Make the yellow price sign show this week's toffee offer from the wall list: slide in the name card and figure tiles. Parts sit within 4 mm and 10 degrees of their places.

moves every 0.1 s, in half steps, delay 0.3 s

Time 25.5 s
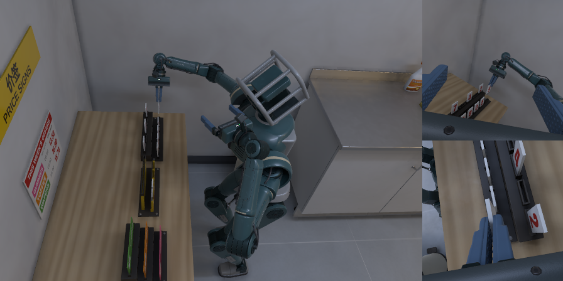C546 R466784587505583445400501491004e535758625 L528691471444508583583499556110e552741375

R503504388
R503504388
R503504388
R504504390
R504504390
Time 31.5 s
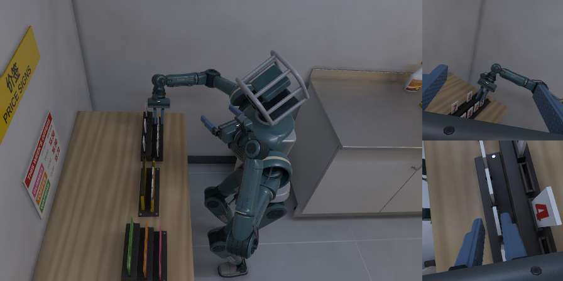C546 R468801563506584446400500490022e534765622 L528691471444508583583499556110e552741375

R500520500
R498540500
R498544500
R500534500
R502518500
R500506500500502500500
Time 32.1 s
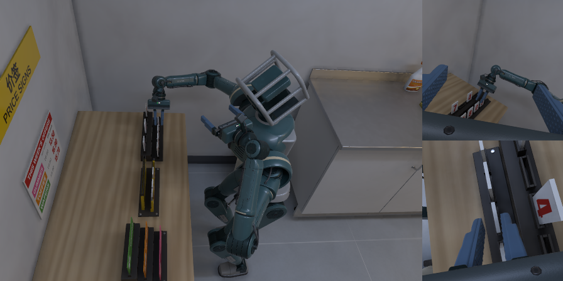C546 R468806563506584446400500490022e534767622 L528691471444508583583499556110e552741375

hold
R500500500500500500478
hold
hold
hold
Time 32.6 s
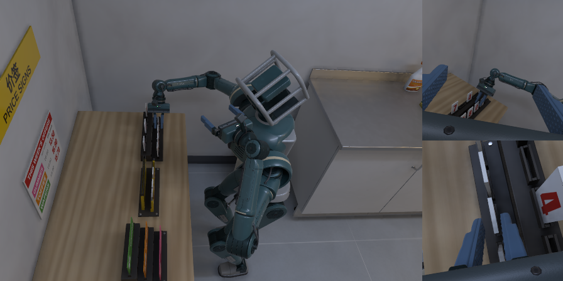C546 R468809563505584446400500491022e535768622 L528691471444508583583499556110e552741375

hold
hold
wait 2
R500476500
R500448500
R500420500
